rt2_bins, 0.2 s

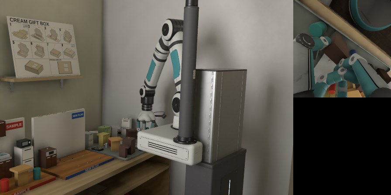R 422 -133 80, 0 1 -100, 16 99 1, 37, tips 0 -49 146, -13 4 121, 8 13 149, -8 13 149, 20 7 93. Base. Camera -687 1110 534, 66 -74 -14, -74 -67 3

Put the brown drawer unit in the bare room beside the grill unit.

0 128 129 141 128 128 128 218 128 128 128 128 128 128 128 128 128 128 128 128 128 128 128 128 128 128
